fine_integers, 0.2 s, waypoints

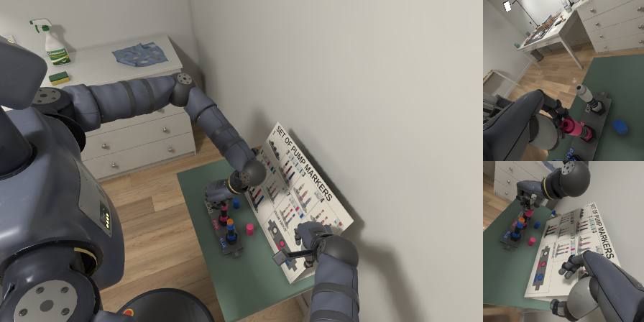R 518 -157 203, 0 0 -100, 34 94 0, 45, tips 15 16 124, 23 77 125, 6 77 125, -10 40 66, -22 40 60. L 398 127 123, -2 0 -100, 78 -62 -1, 0, tips 5 -43 120, 24 -58 125, 5 -53 123, -10 -43 56, -22 -42 51. Camera 243 -423 929, 26 63 -73, 91 -41 -3
51826,-15673,20311,5410,30895,-2,4547,1493,1631,12423,2346,7674,12535,641,7682,12537,-962,4044,6553,-2160,3951,5951,39834,12708,12325,-28211,-13579,182,0,546,-4324,12001,2378,-5791,12549,545,-5319,12342,-1007,-4327,5578,-2201,-4200,5067

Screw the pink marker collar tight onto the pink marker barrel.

51916,-15660,20263,5413,30904,-5,4546,1500,1641,12425,2390,7649,12531,636,7670,12528,-961,4039,6521,-2121,3947,5891,40084,12728,12218,-28216,-13668,127,204,1446,-3524,12201,2379,-6091,12449,645,-6319,12442,-1007,-3927,5978,-2101,-4101,5367
